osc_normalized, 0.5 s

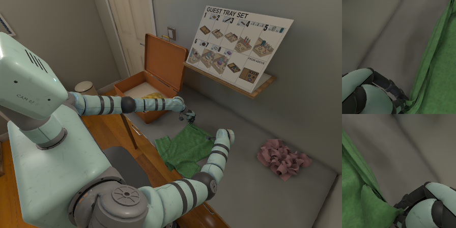R 613 -161 27, -9 -2 -100, 96 26 -9, 0, tips 12 45 100, 19 45 104, 3 43 102. L 612 97 24, -8 3 -100, -92 38 9, 0, tips 13 -46 100, 18 -50 106, 4 -35 99. Base. Camera 92 -378 836, 42 55 -72, 75 -66 -7

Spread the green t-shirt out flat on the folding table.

[-0.022, 0.000, 0.014, 0.000, -0.004, 0.000, 1.00, 0.000, 0.000, 0.000, 0.000, 0.000, 0.000, 0.000, 0.000, 0.000, -0.024, 0.001, 0.015, 0.000, -0.004, 0.000, 1.00, 0.000, 0.000, 0.000, 0.000, 0.000, 0.000, 0.000, 0.000, 0.000, 0.217, 0.000, 0.000]
